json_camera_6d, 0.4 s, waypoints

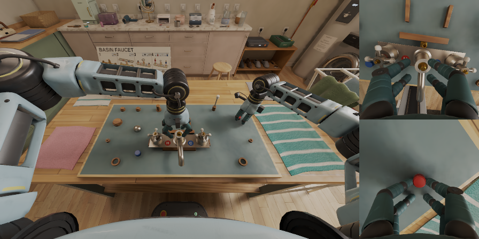R 334 -3 641, 0 63 78, 75 -51 42, 21, tips 19 -18 131, 19 19 131, -19 16 131, -19 -16 131. L -11 48 487, 0 62 78, 99 -10 7, 32, tips 19 24 131, 19 -24 131, -19 -25 131, -19 24 131. Base. Head 0 51. Camera 535, 0 -63 -78
{"right": {"position": [0.334, -0.003, 0.641], "rotation": [-0.662, -0.587, 0.466, 0.749, -0.515, 0.417], "gripper": 0.021, "thumb": [0.019, -0.018, 0.131], "index": [0.019, 0.019, 0.131], "middle": [-0.019, 0.016, 0.131], "ring": [-0.019, -0.016, 0.131]}, "left": {"position": [-0.011, 0.048, 0.487], "rotation": [-0.119, -0.777, 0.618, 0.993, -0.095, 0.071], "gripper": 0.032, "thumb": [0.019, 0.024, 0.131], "index": [0.019, -0.024, 0.131], "middle": [-0.019, -0.025, 0.131], "ring": [-0.019, 0.024, 0.131]}, "base": [0.000, 0.000, 0.000], "head": [-0.004, 0.892]}

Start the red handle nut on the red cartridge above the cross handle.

{"right": {"position": [0.334, -0.003, 0.641], "rotation": [-0.662, -0.586, 0.467, 0.750, -0.515, 0.416], "gripper": 0.003, "thumb": [0.019, -0.002, 0.123], "index": [0.019, -0.007, 0.119], "middle": [-0.019, -0.007, 0.119], "ring": [-0.019, 0.008, 0.119]}, "left": {"position": [-0.096, 0.042, 0.454], "rotation": [-0.420, -0.705, 0.572, 0.908, -0.330, 0.259], "gripper": 0.036, "thumb": [0.019, 0.027, 0.131], "index": [0.019, -0.026, 0.131], "middle": [-0.019, -0.027, 0.131], "ring": [-0.019, 0.026, 0.131]}, "base": [0.000, 0.000, 0.000], "head": [-0.005, 0.892]}
